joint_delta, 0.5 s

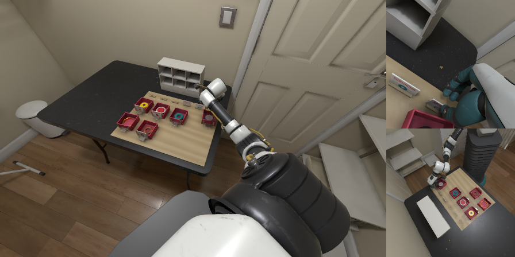R joints 19 41 84 10 -78 55, 481 -576 810, 0 0 -100, 53 -85 0, 13, tips 15 33 124, 23 61 125, 6 61 125, -10 40 66, -21 39 60. Torso joints 295. Base. Head -40 49. Camera 86 -55 1387, 44 -42 -79, -64 -77 5

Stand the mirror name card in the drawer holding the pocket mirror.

R491485478485531503488t500507500i501493500m500493500r500500500l500500500 B500500500
